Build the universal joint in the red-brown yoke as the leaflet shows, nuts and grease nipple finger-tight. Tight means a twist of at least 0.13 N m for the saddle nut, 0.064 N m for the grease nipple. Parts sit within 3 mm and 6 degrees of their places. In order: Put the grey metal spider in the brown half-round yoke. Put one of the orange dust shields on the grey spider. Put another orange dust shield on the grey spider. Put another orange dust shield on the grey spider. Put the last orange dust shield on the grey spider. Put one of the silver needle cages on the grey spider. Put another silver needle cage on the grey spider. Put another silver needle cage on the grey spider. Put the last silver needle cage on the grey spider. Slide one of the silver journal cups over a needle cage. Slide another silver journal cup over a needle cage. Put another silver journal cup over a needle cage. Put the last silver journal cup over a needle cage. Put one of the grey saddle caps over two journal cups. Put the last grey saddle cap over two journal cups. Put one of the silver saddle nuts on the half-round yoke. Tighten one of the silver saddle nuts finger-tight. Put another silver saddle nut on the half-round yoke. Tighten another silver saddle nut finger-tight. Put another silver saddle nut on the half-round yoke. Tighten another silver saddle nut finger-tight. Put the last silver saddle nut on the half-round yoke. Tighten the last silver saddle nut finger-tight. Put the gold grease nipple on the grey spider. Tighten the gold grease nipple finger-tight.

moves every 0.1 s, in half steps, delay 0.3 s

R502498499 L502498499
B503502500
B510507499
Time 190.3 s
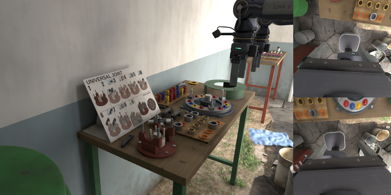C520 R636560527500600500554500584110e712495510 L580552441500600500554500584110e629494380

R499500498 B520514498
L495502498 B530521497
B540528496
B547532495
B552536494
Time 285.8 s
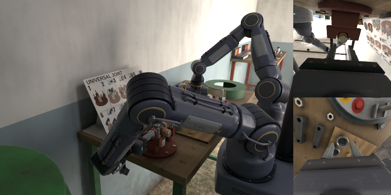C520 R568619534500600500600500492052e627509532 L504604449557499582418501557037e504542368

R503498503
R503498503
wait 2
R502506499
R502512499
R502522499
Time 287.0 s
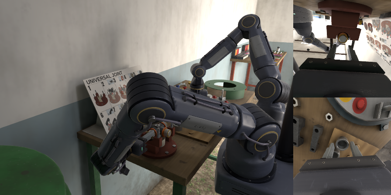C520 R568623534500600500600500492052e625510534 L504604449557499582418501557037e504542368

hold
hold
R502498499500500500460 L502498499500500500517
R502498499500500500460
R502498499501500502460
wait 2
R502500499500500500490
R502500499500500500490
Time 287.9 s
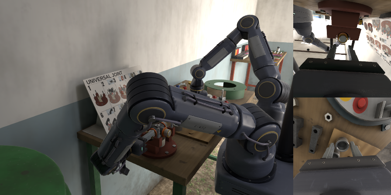C520 R568624534500600500600500491052e624511534 L504604449557499582418501557037e504542368

R502500499498500501490
R502496499
R502488499
R499472498496502499500 L503496501
R495456493490508501500 L503492501
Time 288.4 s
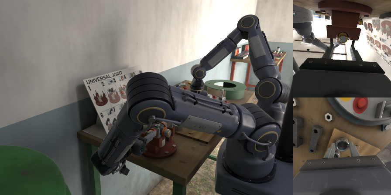C520 R568624534500600500600500491044e624511534 L504604449557499582418501557054e504542368

R484444484475518502500 L506474506
R470440470458530502500 L511446513501498502500
R454440459442540499500 L520424531501492502500
R444446450435544495500e490544544 L530416555500484500500
R436452444432544492500 L540426577500474500500
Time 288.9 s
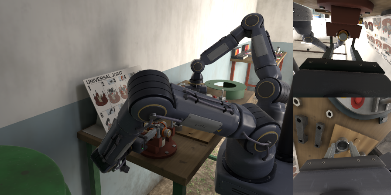C520 R565615532498599488598499483044e628509533 L505601450557499582418501557054e505540368

R433454441428542487500 L547444592500466500500e532454501
R429456438426540482500 L550468599500462500500e515478505
R429460436426536475500 L546492600500464500500e490506514
R429462438427530473500 L538510590500468500500e470528523
R429462436426526471500 L531520576500474500500
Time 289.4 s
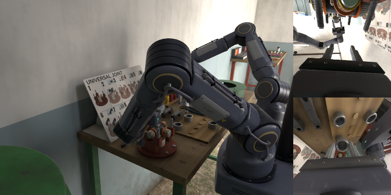C520 R549602518490576436585472454044e625519542 L514583468539499592408500539054e514525369

R432464439427520468500 L522518556500484500500
R432466439427514467500 L513512536500492500500
R442472450439510471500 L504504518
R460480465457506479500
R480486479475504490500
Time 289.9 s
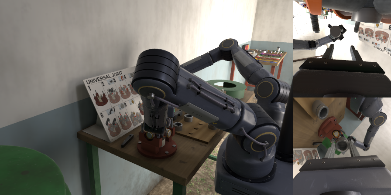C520 R531593503485525404561426471044e611539552 L522586488518499598402500518054e508530374

hold
R501496497497500499500
R502498499e501508502
hold
hold
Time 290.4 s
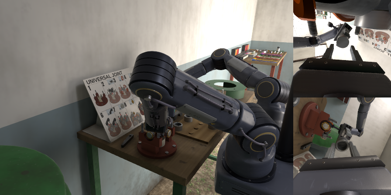C520 R523590496483500402549413492044e602552553 L522587489518499598402500518054e507532376

hold
L504498505498500501500
L504498511
L504498518
L505500521498500501500
L507500519
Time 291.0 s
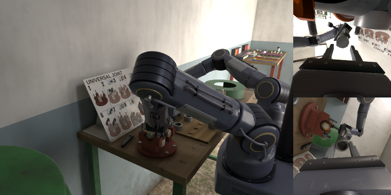C520 R523590496483500401549413492044e603553553 L522587489518500598402500518054e507532376

L504498511
hold
hold
hold
L501500497501500502460
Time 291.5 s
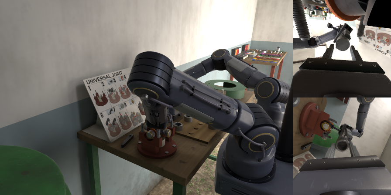C520 R523590497483500401549413492044e603553553 L522587494518501598402500518054e505532379

L502500499501500502460
L502498499500500500460
L502498499
L502498499500500500460
L502498499500500500490
L502498499500500500490
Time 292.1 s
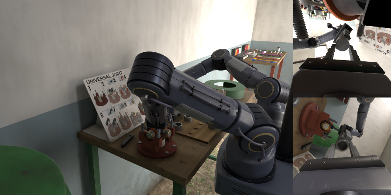C520 R523589496483500401549413492044e603553553 L522587494518501598402500518044e505533379

L502498499500500500490
hold
hold
hold
hold
hold
R502500499501500502510
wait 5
R503498501 L502498495
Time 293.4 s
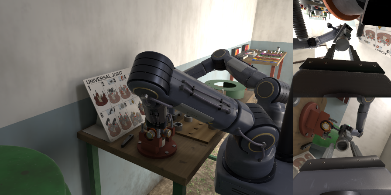C520 R523590497483500401549414492054e603553553 L522587494518501598402500518044e505532379

R505498507 L500498489
R506498517 L494492472500502500500
R507498527 L489484451502506499500
R506498528 L478480427503512501500
R505498521 L465482406503518501500
R504498511 L455494395500522500500
L450512388500524500500
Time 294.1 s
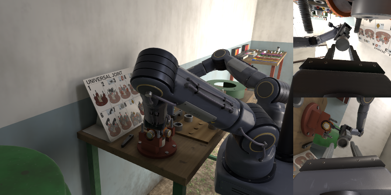C520 R524590500483500401550414492054e603553554 L521585489519501598402500519044e508529375

R503500501 L447528385500524500500
L449542391502524499500
L452556400502524499500
L459572413502524499500
L472578438502522499500
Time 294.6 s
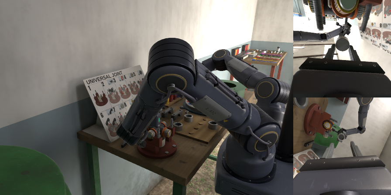C520 R524590503483500401550414492054e604554554 L509586462537501593407499537044e515525366

R502498499 L489576468500518500500
L505556496500512500500
L512532509500508500500
L510510509
hold
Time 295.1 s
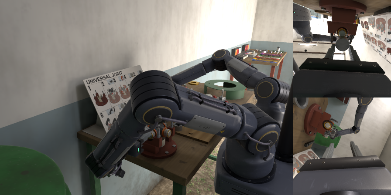C520 R524590503483500401550414492054e604554554 L500604443554500584416500554044e506541364

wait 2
L503498501
L504498505502500499500
L505498509
L508496510
L510496511
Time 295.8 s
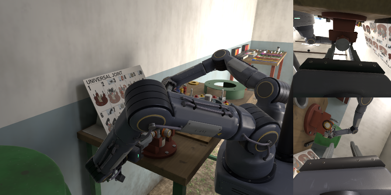C520 R524590503483500401550414492054e604554554 L501608445557500582418500557044e504545366

L511498513
L514498516
L516498520
L516498520
L514498516
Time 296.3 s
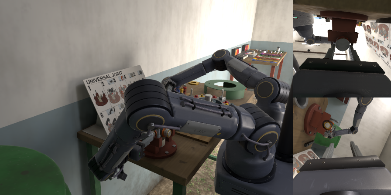C520 R524590503483500401550414492054e604554554 L503608447557500582418500557044e503545367

L510498511
L506498506
hold
hold
L504500505500500500510
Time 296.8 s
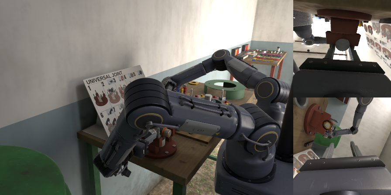C520 R524590503483500401550414492054e604554554 L506608451557500582418500557044e503545368

L504500505500500500508
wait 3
L504498505
R506498498
R519498493 L503498501
R539498484 L499496496
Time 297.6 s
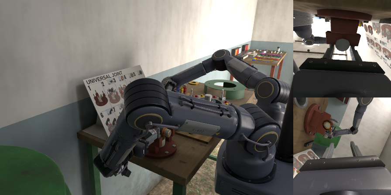C520 R524590503483500401550414492054e604554554 L506608451557500582418500557051e503545368

R570500469 L493484487499500504500
R598500453e572464513 L489470481498500511500
R617498442e584460511 L495444487495502529500
R623498440e582458503 L508426504492506549500
R625500441e580458497 L526424531488512568500
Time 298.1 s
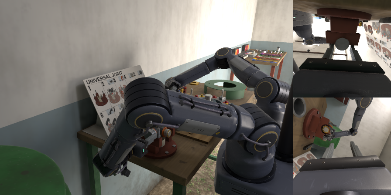C520 R531590500483500401550414492054e609550555 L505607451557500582418499557052e503544368

R624500442e576462492 L543436557483516578500
R618500444e573466489 L557462577482522583500
R614500445e567468485 L567484589481530583500
R585500459e548476487 L568508591480534575500
R556500472e526484491 L565518589478538571500
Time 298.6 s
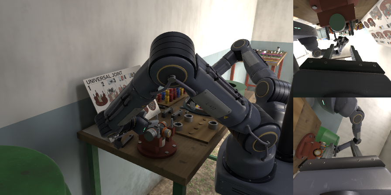C520 R561590485482500402550414491054e631540556 L508592455555533576430469564052e518518371

R525500487e511492496 L558528581478540563500
Re502498499 L554532574476542557500
L552540571474544554500
L554546568471546550500
L553560566466552548500
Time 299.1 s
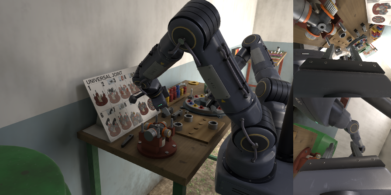C520 R581590475482500402550414492054e642534553 L525593477538578551484452586052e529505387

L547570562463554545500
L536576547467550537500
R501498497 L523570530474540528500
L513552512483524517500
L505528502492510507500
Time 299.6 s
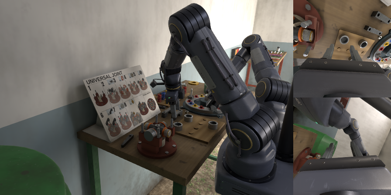C520 R581590475483500401550414492054e642534553 L538607495513598514539482590052e532506421

L501512497
hold
hold
hold
hold
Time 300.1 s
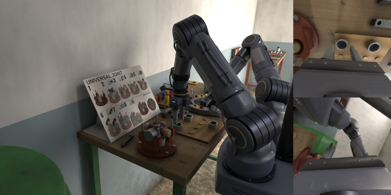C520 R581590475483500401550414492054e642534553 L541619500500600499558501582052e537512438

hold
R499500496 L499498496
R498500494 L498498494
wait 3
L501504497
L499512498
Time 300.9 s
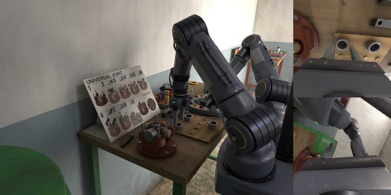C520 R580590475483500401550414492054e641534553 L541619499501600499557500582052e536512438

L499520498501500502500e491512510
L499524498e491514512
L499520498
L499514498
hold
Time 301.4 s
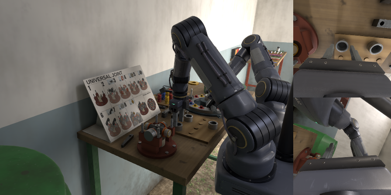C520 R580590475483500401550414492054e641534553 L541622499500600499557501582052e536513439

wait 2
L501498497500500500460
L501498497500500500460
L501500497500500500460
L499500498502500499460
L499500498500500500490
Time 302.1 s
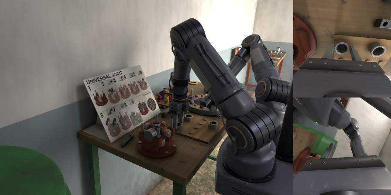C520 R580590475483500401550414492054e641534553 L541625499500600499557501582052e535515440

L499500498500500500490
L501496497500500500490
L501488497
R494498502501504504500 L499474496503496497500
R484498510503510509500 L497458497507490489500
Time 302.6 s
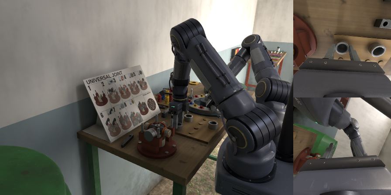C520 R580590475483500401550414492054e641534553 L541624500500600499557501582044e535515440

R460496525509522525500 L494450496512480474500
R431494545515536541500e538520506 L490448495519468457500
R409494560521548554500 L483450493521458444500
R396492566528554560500 L476452492520454436500
R391492564534556560500 L474452492516456431500
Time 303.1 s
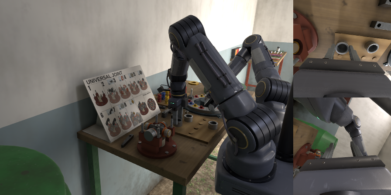C520 R577590478476500403556418486054e643534553 L540618499508600504551492586044e532513434

R392492559538556554500e529572522 L471454491513460428500
R393494552543554549500e522592526 L471456491508462425500
R403494538542548540500 L471458491503466425500
R414494522537542532500 L469456492500470422500
R432496505526532520500 L469456490498476422500
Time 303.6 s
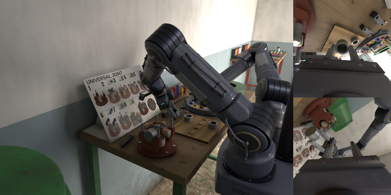C520 R550588494435500424570462440054e653546556 L534606498554579530502464593044e514520413

R451498494519520512500 L469458490495482421500e453588476
R469498490511510507500 L471458489495486421500
R485498493 L475466490496492434500
R496498495 L483476493496496453500
L490486497497498473500
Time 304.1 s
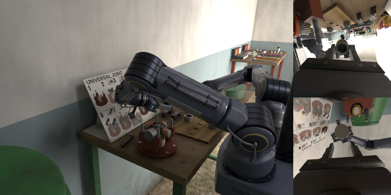C520 R530587499414500449551498414054e651575561 L526595496583531547458480588044e500539404

hold
L501496497501500497500
hold
hold
hold
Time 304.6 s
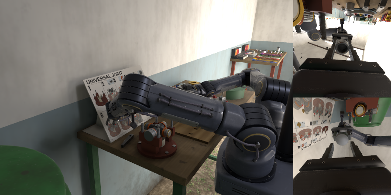C520 R528587499413500450550500413054e649578562 L521590495587501550450500587044e496550402

L502498499
hold
L504498499
L504498499
L502498499
hold
R501498497
R498498494
R492498490
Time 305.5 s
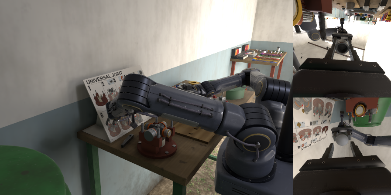C520 R528587499413500450550500413054e649578562 L522590495587500550450500587044e496550402

R485498486
R482498485
R485498488
R491498493
hold
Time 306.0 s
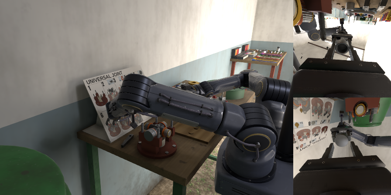C520 R526587497413500450550500413054e647580562 L522590495587500550450500587044e496550402

hold
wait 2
R502498499498500501460
R502498499498500501460
R502498499500500500460
R501498497501500502460
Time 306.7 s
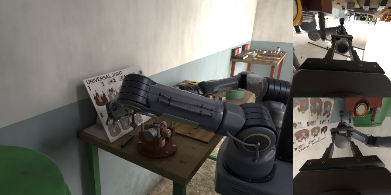C520 R524587496413500450550500413054e644583562 L522590495587500550450500587044e496550402

R501498497501500502490
R501498497500500500490
R503498497502500499490
hold
hold
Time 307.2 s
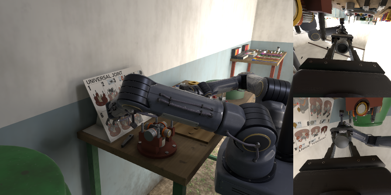C520 R524587496413499450550500413044e644584562 L522590495587500550450499587044e496550402

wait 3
L502498499499498498510
hold
hold
L501500497498500501500
R503498501 L496500495
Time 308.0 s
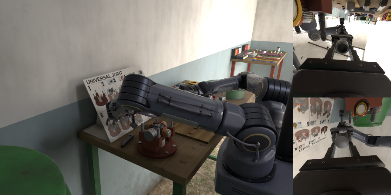C520 R524587496413500450550500413044e644583562 L522590495587500550450500587046e496551402

R510500503 L491498493
R518508502498494501500 L484498484501500504500
R527522497500486500500 L477500472501504510500
R524544485500474500500 L482500460500510525500
R517568464500458500500 L499502449501518544500
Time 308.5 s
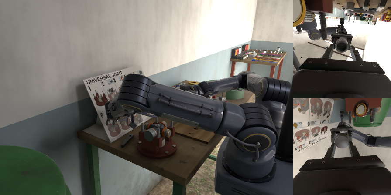C520 R525587496414500450550500414044e645583562 L520590494587500550450500587054e496550402

R507580447500450500500 L520500442502526559500
R494576434502452499500 L535502437502532567500
R488554441502466499500 L544502438501536568500
R490526461502482499500 L546502444499538564500
R495508480 L541500454500536553500
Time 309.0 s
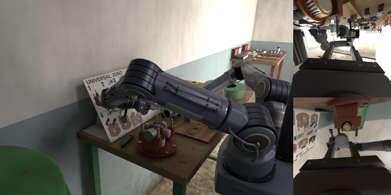C520 R529602489433500425575500433044e635569563 L520590482588530537466484593054e500540399

L529500468498526537500
L515500482498514520500
R500498500 L506498492499506509500
L503498497
hold
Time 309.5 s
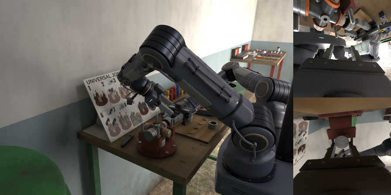C520 R527608482443501418582500443044e622570562 L529591471572567515502476597054e512519396

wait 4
R502496499
hold
hold
hold
R501498497
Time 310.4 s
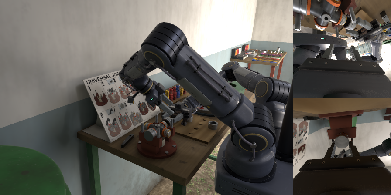C520 R527608482443501418582500443044e622570562 L529591471571569514504477597054e514518396

R501498496
R499498492
R498496488
R495496485
R492498484
R490498482
R489498481
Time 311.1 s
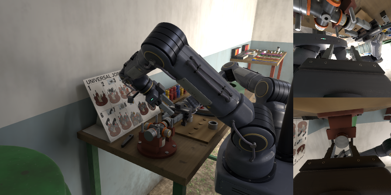C520 R526607480443501418582500443044e621571562 L529591471571569514504477597054e514518396

R488498479
R490498482
R493498487
R497498492
hold
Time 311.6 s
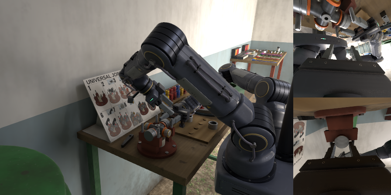C520 R523608476443501418582500443044e617573561 L529591471571569514504477597054e514518396

hold
hold
R499498496500500500510
R499498496500500500509
hold
R501498496
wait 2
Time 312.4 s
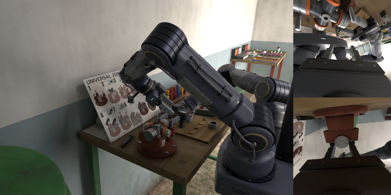C520 R522608475443501418582500443044e616574560 L529591471571569514504477597054e514518396

R502500499 L497500491501502502500
R505498502 L488500479501504504500
R510492511 L472498457501506510500e508494474
R518482521502498499500 L455498431502508518500e518484460
R531472540509492497500 L442500412502510523500e528478452
R547466560517486494500 L438500403500512525500e530476453
